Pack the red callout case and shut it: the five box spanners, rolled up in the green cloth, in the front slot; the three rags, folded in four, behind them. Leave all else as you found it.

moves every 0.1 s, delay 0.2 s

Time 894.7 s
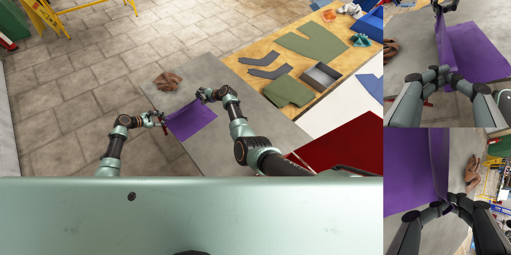C564 R511674389446567551451426546000t500496642i512504644m488508645e548615282 L459678353567557547542522412000t500502642i512497644m488497644e423628247 E500563

R510504488502502502500 L509502490510507505500
R510504488502503502500 L509502490510507505500
R510504489502503502500 L509502490509507505500
R510504489502502502500 L509503489509507505500
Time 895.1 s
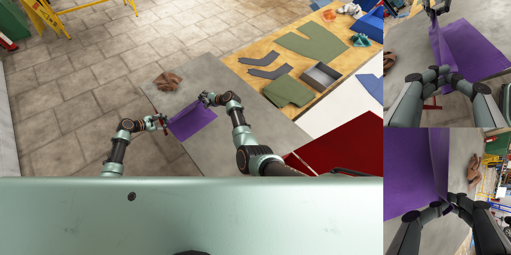C564 R515677385446564555455423546000t500496642i512504644m488508645e550620275 L463680349568556548531537413000t500503642i512497644m488496644e426628243 E500563

R510504489502502501500 L509502489509507505500
R510504489502502501500 L509502489509507505500
R510505488502502501500 L509502489509507505500
R510504488501502502500 L509502490509507505500
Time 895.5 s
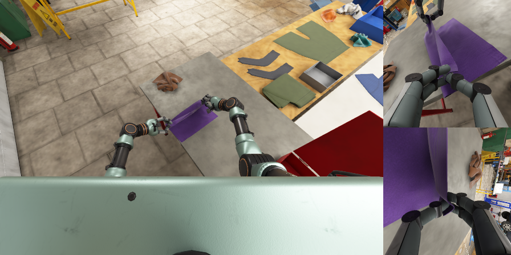C564 R519679381447561558458421545000t500496642i512504644m488508645e553623268 L467681345569554548519551416000t500503642i512497644m488496644e428629239 E500563

R510504489501502502500 L509502490509507506500
R510504489502502501500 L509502490509506506500t500483490
R510504489502502501500 L508502489508506505500
R509504489 L508503489508506504500
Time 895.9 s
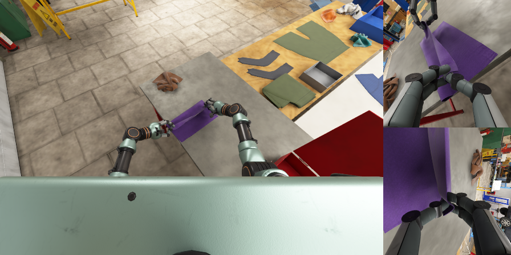C564 R523681376447559561462419545000t500496642i512504644m488508645e555625263 L470683341569553548505563422000t500503642i512498644m488495644e431629235 E500563

R509504489501501501500 L508502491507505504500
R509503490 L508502491506504503500m500514493
R508504490501502500500 L508502491506504502500
R508503491501502500500 L507503491505503502500
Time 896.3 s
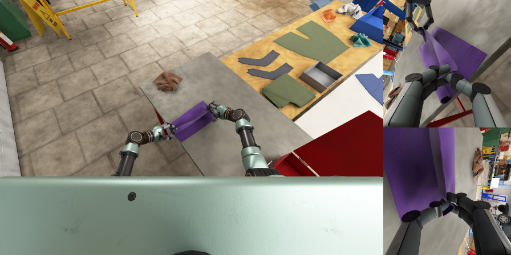C564 R527683372448557563464418544000t500496642i512504644m488508645e558627258 L474684337570553549495571430000t500502642i512498644m488495644e434629232 E500563

R508504491 L506503491505503502500
R507503492500501501500 L506503492505503502500
R506503493 L505503493505503502500
R504503494501501500500 L504503495504503502500
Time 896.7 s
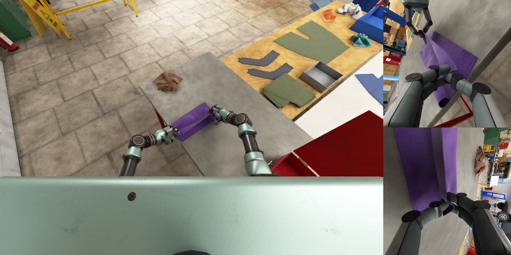C564 R531685368449556565465417544000t500496642i512504644m488508645e560628254 L477685333571551549490576436000t500502642i512498644m488495644e436629229 E500563

R504503495 L503503495
R503503496 L503502496502501501500
R503503496 L503503496502501501500
R503503496 L502503497501501501500
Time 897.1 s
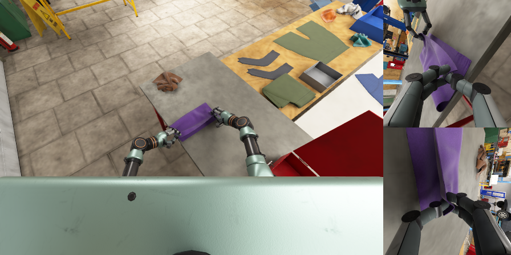C564 R533687366449556566465417544000t500496642i512504644m488508645e561628252 L479687331571550549486579440000t500502642i512498644m488495644e437629228 E500563

R502503497 L502503497501501501500
R501503498 L501502498
R501502498 L501502498501501500500
hold
